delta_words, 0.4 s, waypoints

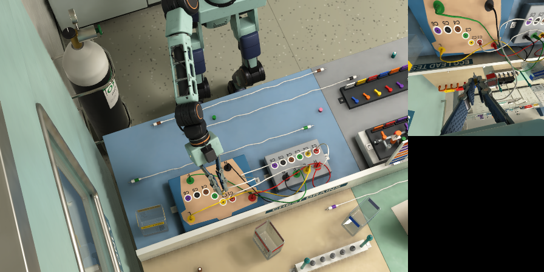R 10 1764 570, 32 77 -55, 86 1 52, 10. Base. Camera 2838, -2 92 39, 100 2 0

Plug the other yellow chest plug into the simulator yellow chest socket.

R left 3 down 98 away 23 tipaway 0 close 10 B500500500
